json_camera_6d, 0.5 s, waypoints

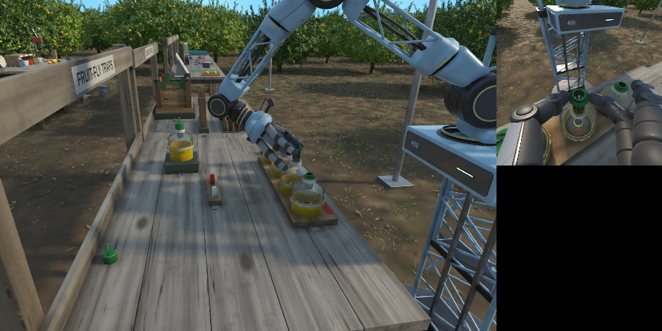R 149 -58 1028, 84 53 -10, -35 38 -86, 33, tips 0 -30 176, 30 99 175, 0 26 178, -30 96 176. Base. Camera 518, 1 -92 -39
{"arm": {"position": [0.149, -0.058, 1.028], "rotation": [0.415, -0.756, -0.506, -0.346, 0.383, -0.856], "gripper": 0.033, "thumb": [0.000, -0.030, 0.176], "index": [0.030, 0.099, 0.175], "middle": [0.000, 0.026, 0.178], "ring": [-0.030, 0.096, 0.176]}, "base": [0.000, 0.000, 0.000]}

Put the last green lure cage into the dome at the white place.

{"arm": {"position": [0.148, -0.031, 1.040], "rotation": [0.413, -0.753, -0.512, -0.341, 0.393, -0.854], "gripper": 0.018, "thumb": [0.000, -0.025, 0.175], "index": [0.030, 0.099, 0.175], "middle": [0.000, 0.018, 0.176], "ring": [-0.030, 0.095, 0.176]}, "base": [0.000, 0.000, 0.000]}
